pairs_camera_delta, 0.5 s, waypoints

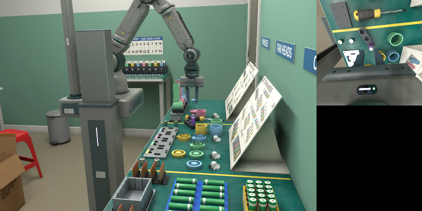R 167 -22 1494, 3 97 25, 98 2 -21, 30. Base. Camera 1285, -4 -97 -24

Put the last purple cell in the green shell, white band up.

position x=+4 y=+47 z=-6 rotation rx=+0.1 ry=+1.9 rz=+0.3
